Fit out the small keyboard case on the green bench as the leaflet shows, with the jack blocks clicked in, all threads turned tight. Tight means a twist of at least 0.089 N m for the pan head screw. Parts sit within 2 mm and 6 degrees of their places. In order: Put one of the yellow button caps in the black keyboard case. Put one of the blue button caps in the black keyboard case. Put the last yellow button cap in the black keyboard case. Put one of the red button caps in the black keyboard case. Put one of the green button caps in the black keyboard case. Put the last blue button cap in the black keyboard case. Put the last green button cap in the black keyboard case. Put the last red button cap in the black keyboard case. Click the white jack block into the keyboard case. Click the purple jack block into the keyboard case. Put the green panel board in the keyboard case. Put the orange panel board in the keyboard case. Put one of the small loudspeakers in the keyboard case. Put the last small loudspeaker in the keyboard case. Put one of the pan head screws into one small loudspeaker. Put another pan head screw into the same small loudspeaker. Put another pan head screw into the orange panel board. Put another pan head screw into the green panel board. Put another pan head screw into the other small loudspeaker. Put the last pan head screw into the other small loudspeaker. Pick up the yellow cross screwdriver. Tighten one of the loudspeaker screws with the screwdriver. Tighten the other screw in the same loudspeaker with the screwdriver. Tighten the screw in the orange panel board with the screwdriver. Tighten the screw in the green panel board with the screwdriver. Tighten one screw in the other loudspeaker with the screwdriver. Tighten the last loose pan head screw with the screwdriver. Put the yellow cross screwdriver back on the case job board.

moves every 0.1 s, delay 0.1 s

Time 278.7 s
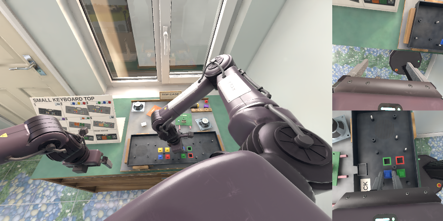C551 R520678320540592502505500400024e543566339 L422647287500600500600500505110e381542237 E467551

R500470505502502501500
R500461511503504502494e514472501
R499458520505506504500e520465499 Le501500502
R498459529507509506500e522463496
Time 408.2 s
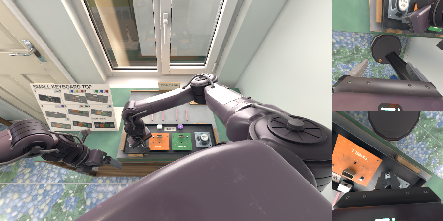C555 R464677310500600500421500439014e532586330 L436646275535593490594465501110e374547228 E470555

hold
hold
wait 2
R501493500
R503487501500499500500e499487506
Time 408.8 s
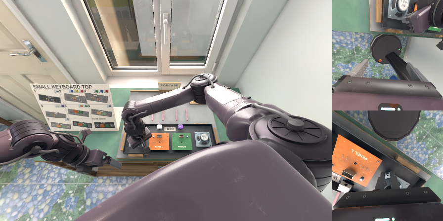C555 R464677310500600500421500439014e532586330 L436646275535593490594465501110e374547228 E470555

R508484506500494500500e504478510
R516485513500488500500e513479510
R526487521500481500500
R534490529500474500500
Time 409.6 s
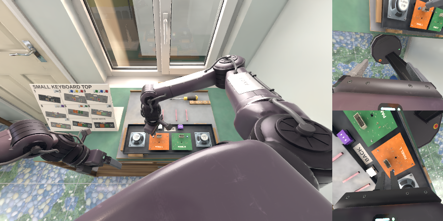C555 R485667329499600500466500406014e555569335 L436646275535593490594465501110e373547228 E470555

R538497534501469500500e531484496
R539498534501469500500e530491493
R539499534500469500500
R540500534500469500500
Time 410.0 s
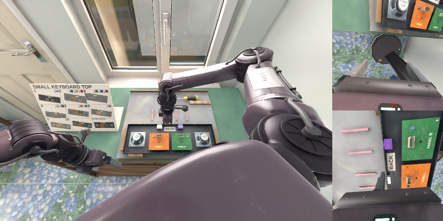C555 R502666344499600500513500401014e570564332 L436646275535593490594465501110e373547228 E470555

R539500533501469500500
R538501533501469499500
R538501534501469499500
R538502533501469500500
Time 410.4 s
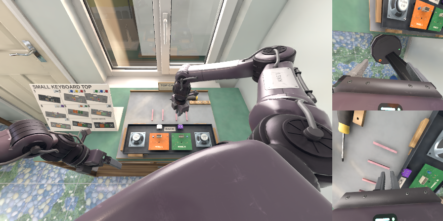C555 R519667360499600500556500417014e577561329 L436646275535593490594465501110e373547228 E470555

R538502533501469500500
R539503533500469500500e500495500
R538505533500469500500e494496504
R536506533501470500500
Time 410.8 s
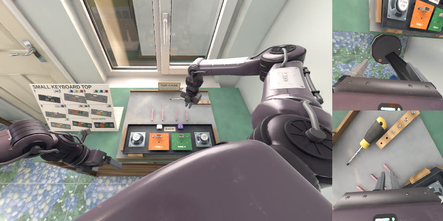C555 R536669375499600499587501451014e579559328 L436646275535593490594465501110e373547228 E470555

R533507529501472500500
R529507525501476500500
R523509519501481499500
R517510514501486499500
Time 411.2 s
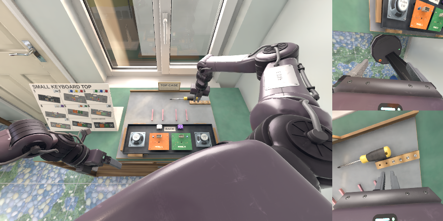C555 R550672387499600500599501488014e575561330 L436646275535593490594465501110e373547227 E470555

R510509508501491500500
R505507503501496500500
R502504500500499500500
R500500499
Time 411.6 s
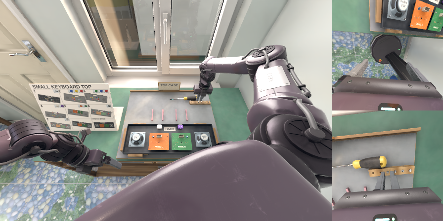C555 R554677391499600500600501500014e572563331 L436646275535593490594465501110e373547227 E470555

hold
hold
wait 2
R499498498
R498498497
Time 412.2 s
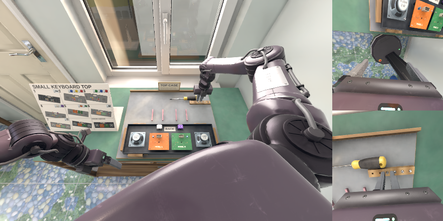C555 R554677391499600500600501500014e572563331 L436646275535593490594465501110e373547227 E470555

hold
hold
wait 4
R500502499
R500506498500499499500
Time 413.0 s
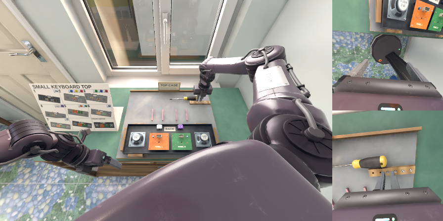C555 R554677391499600500600501500014e572563331 L436646275535593490594465501110e373547227 E470555

R500507498
R500507498
R500505498
R500502499
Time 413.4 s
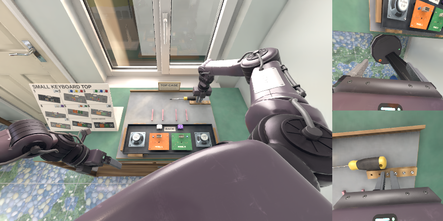C555 R554680390500600500600500501014e570565331 L436646275535593490594465501110e373547227 E470555

hold
hold
R499500498501500500486
hold
R499500498500500500500
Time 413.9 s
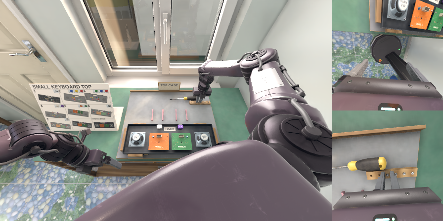C555 R554681391500600501600500501014e570565331 L436646275535593490594465501110e373547227 E470555

hold
hold
hold
hold
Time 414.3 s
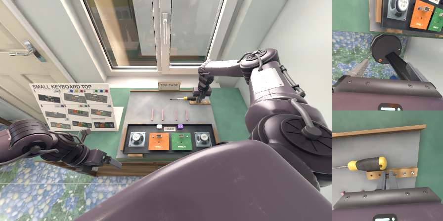C555 R554681391500600500600500501008e570565332 L436646275535593490594465501110e373547227 E470555

hold
R500492498
R499484497500498500500
R493476490500490500500
R485473481500480500500
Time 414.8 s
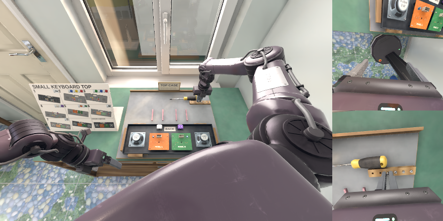C555 R552675389500600500600500507008e574561330 L436646275535593490594465501110e373547227 E470555

R476474471500469500500
R470479464500460500500
R466484461500455499500
R465488459499454499500e504497498 Le500500502
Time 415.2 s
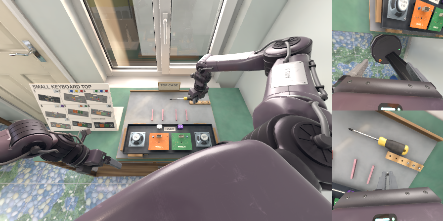C555 R540666375500600501580499560008e580554327 L436646275535593490594465501110e373547227 E470555

R465492459499454500500e501501499
R466494459499453500500
R465495459500453500500
R464496458500453500500
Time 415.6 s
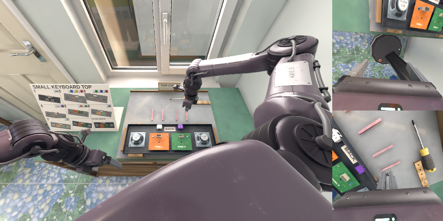C555 R525663357500600501521499598008e580554328 L436646275535593490594465501110e373547227 E470555

R464497459500453500500e484503509
R465499459500453500500
R465501459499453500500
R465501459499453500500
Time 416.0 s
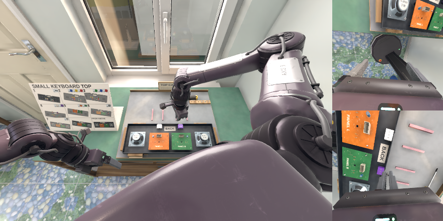C555 R509662340500600501451500587008e572553332 L436645275535593490594465501110e373546227 E470555

R465504459500453500500
R466506459500454500500
R469507463500458500500
R472508468500463500500
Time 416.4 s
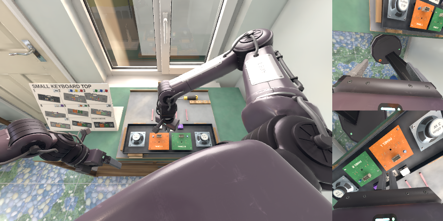C555 R494665323500600501406500535008e555555337 L436645275535593490594465501110e373546227 E470555

R478511474500470500500
R484512481500478500500e470505501
R491510489500487500500e482503501
R497508494500494500500e491505500
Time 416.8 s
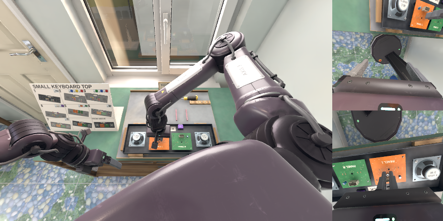C555 R487671314501600501400501501008e542558338 L436646275535593490594465501110e374547228 E470555

R500505497e497502501
hold
hold
hold
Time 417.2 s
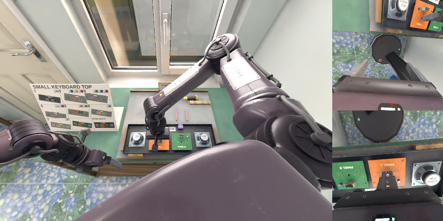C555 R487672314500600501400500499008e541558338 L436646275535593490594465501110e374547228 E470555

hold
hold
R501500501
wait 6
R501502499499500501500
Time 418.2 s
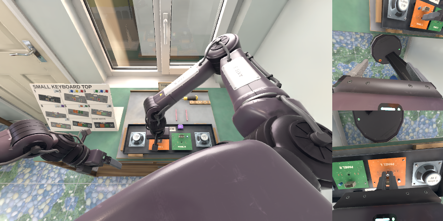C555 R487672314501600501400501499008e541558338 L436646275535593490594465501110e373547228 E470555

R501504499
R501505499
R501504500
R501503500
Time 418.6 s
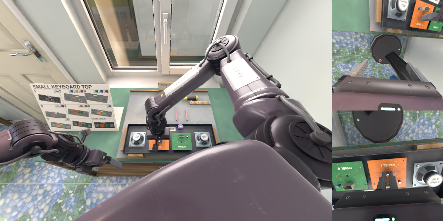C555 R487674314500600500400500499008e541559338 L436646275535593490594465501110e373547228 E470555

R501502499
R501501499
hold
hold
R501501499500523500500
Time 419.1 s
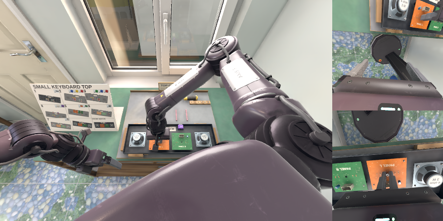C555 R487674314500600500400500499008e541560338 L436646275535593490594465501110e373547228 E470555

R501501499499546500500
R501501499499554500500
R501501499500555500500
R501501499500555500500
